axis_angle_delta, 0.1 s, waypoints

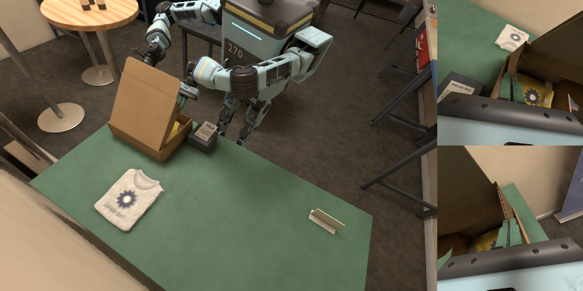R 541 -299 216, 88 17 -45, 13 -98 -13, 3. L 467 -26 213, 75 27 -61, 41 -90 11, 3. Base. Camera 856 548 900, -46 -36 -81, -72 69 10

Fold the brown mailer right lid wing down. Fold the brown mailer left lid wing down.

right position: -0.6 -0.3 -1.0; rotation: 0.37 -0.85 -0.37 2.7; gripper: 0.3
left position: -0.7 -0.2 -1.0; rotation: 0.29 -0.94 0.17 3.0; gripper: 0.3
base: 0.0 0.0 0.0
